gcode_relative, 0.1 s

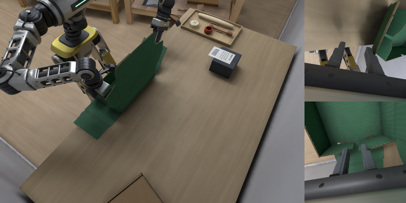R 447 -278 977, 1 13 -99, 100 -2 1, 26. L 436 140 969, -1 -53 -85, -1 -85 53, 44. Base. Camera 886 -568 1696, -30 45 -84, 84 55 0

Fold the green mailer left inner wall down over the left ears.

T1 G91 G1 X0.0 Y0.0 Z0.0 A0.0 B0.0 C0.0 S28.2
T2 G91 G1 X0.2 Y-5.4 Z3.2 A-0.4 B0.0 C0.0 S43.8
